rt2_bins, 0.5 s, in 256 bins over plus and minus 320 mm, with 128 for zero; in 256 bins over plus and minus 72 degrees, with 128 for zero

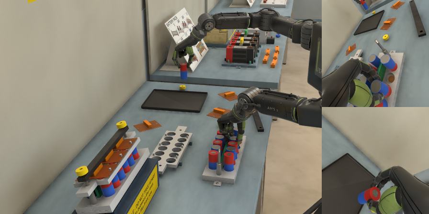R 498 -545 159, 0 0 -100, 94 -33 0, 23, tips 15 28 124, 24 66 125, 6 66 125, -10 42 56, -22 41 51. L 456 51 73, -2 -1 -100, -31 95 0, 24, tips 15 -27 124, 24 -65 125, 6 -65 125, -10 -43 56, -22 -42 51. Base. Camera 922 1377 822, -15 -90 -40, -98 18 -4

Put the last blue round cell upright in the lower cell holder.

0 127 135 130 128 128 130 232 128 128 128 128 129 128 128 128 128 128 128 128 128 129 127 128 128 128 128 128 128 228 127 138 131 129 123 130 128 124 130 128 128 128 128 128 128 128 128 128
